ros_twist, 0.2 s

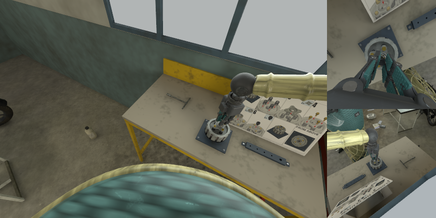R 565 -220 156, 1 0 -100, -92 -39 0, 15. Base. Camera 126 11 729, 63 10 -77, 15 -99 0

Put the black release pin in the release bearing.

twist: {linear: {x: 0.000, y: 0.002, z: -0.002}, angular: {x: 0.00, y: 0.00, z: 0.04}}
gripper: {position: 0.009}
cmd_vel: {linear: {x: 0.000, y: 0.000}, angular: {z: 0.00}}
